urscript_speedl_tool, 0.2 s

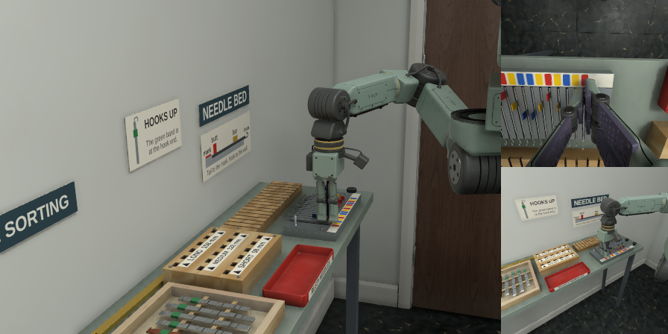R 158 474 1243, 0 100 0, -35 0 -94, 1. Base. Camera 523, -1 28 96, 100 3 0

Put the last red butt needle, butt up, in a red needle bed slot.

speedl(in_tool([-0.001, -0.002, 0.022, 0.00, 0.00, 0.00]), a=5)
rq_move(255)
set_base([0.000, 0.000, 0.00])
